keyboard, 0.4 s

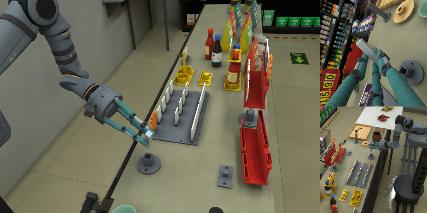R -80 504 531, 76 42 -50, -64 31 -70, 25. Base. Camera 649, -5 60 80, 100 9 0

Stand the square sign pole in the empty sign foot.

> a9 f1 w11 k12 q10 l6 x25
